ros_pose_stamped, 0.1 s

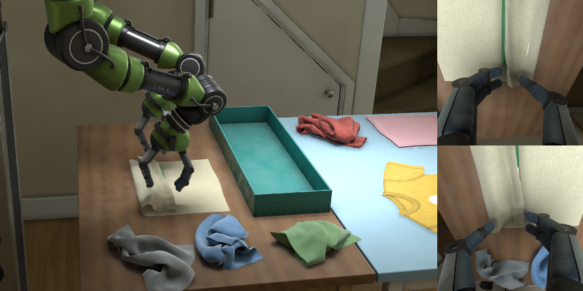R 292 -94 65, -11 0 -99, 99 0 -11, 50, tips 0 -34 145, 12 33 147, -12 33 146. L 292 118 67, -9 0 -100, -100 0 9, 26, tips 0 22 145, 12 -21 146, -12 -21 146. Base. Camera 127 -1543 788, 18 90 -39, 98 -18 4
right_pose: {position: {x: 0.2920, y: -0.0942, z: 0.0652}, orientation: {x: -0.706, y: -0.706, z: 0.037, w: 0.039}}
right_gripper: {position: 0.0502}
right_thumb: {thumb_x: 0.0000, thumb_y: -0.0343, thumb_z: 0.1452}
right_index: {index_x: 0.0115, index_y: 0.0329, index_z: 0.1466}
right_middle: {middle_x: -0.0115, middle_y: 0.0331, middle_z: 0.1464}
left_pose: {position: {x: 0.2918, y: 0.1182, z: 0.0666}, orientation: {x: 0.707, y: -0.706, z: -0.032, w: 0.033}}
left_gripper: {position: 0.0264}
left_thumb: {thumb_x: 0.0000, thumb_y: 0.0224, thumb_z: 0.1453}
left_index: {index_x: 0.0115, index_y: -0.0214, index_z: 0.1463}
left_middle: {middle_x: -0.0115, middle_y: -0.0209, middle_z: 0.1465}
base: {forward: 0.0000, left: 0.0000, turn_left: 0.000}

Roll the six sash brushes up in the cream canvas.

right_pose: {position: {x: 0.2923, y: -0.0950, z: 0.0748}, orientation: {x: -0.707, y: -0.707, z: 0.016, w: 0.017}}
right_gripper: {position: 0.0506}
right_thumb: {thumb_x: 0.0000, thumb_y: -0.0339, thumb_z: 0.1451}
right_index: {index_x: 0.0115, index_y: 0.0328, index_z: 0.1464}
right_middle: {middle_x: -0.0115, middle_y: 0.0327, middle_z: 0.1463}
left_pose: {position: {x: 0.2915, y: 0.1182, z: 0.0761}, orientation: {x: 0.708, y: -0.706, z: -0.010, w: 0.012}}
left_gripper: {position: 0.0267}
left_thumb: {thumb_x: 0.0000, thumb_y: 0.0221, thumb_z: 0.1452}
left_index: {index_x: 0.0115, index_y: -0.0208, index_z: 0.1462}
left_middle: {middle_x: -0.0115, middle_y: -0.0211, middle_z: 0.1463}
base: {forward: 0.0002, left: 0.0000, turn_left: 0.000}
